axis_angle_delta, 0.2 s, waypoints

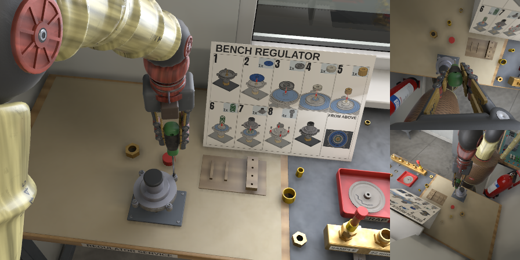R 481 -98 256, 6 1 -100, 14 -99 0, 30. Camera -37 -179 950, 61 4 -79, 7 -100 1

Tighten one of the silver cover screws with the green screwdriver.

position: 0.0 0.0 0.3; rotation: -0.02 0.01 1.00 22.5; gripper: 2.1
